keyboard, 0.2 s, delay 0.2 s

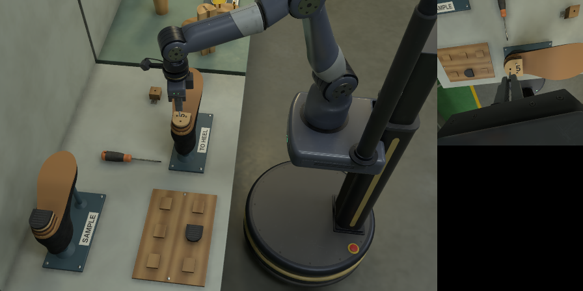R -111 969 872, 0 100 0, -5 0 100, 8. Base. Camera 2067, 0 80 60, 100 0 0

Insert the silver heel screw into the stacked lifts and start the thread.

> a1 f11 x7
